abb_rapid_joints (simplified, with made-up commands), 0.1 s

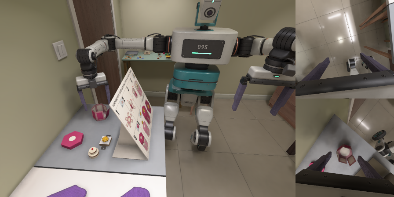R joints 99 81 -97 92 -89 92 -28, 414 -509 81, 0 0 -100, -62 78 0, 109. L joints 108 46 -93 107 105 -96 62, 427 198 171, 0 0 -100, 0 -100 0, 128. Torso joints 200. Base. Camera 943 -115 512, -82 -19 -55, -22 98 -1
T_ROB_R: MoveAbsJ [99.0,81.5,-97.1,92.3,-88.6,91.6,-27.7], v10, fine, tool0;
T_ROB_R: g_MoveTo 108.8;
T_ROB_L: MoveAbsJ [108.4,46.2,-93.1,107.2,105.3,-95.9,61.5], v10, fine, tool0;
T_ROB_L: g_MoveTo 128.0;
Set_torso [199.9];
Set_base [0.0,0.0,0.0];

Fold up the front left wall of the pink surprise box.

T_ROB_R: MoveAbsJ [98.5,81.5,-96.6,92.4,-88.7,91.6,-18.0], v20, fine, tool0;
Set_base [-0.1,0.0,0.0];
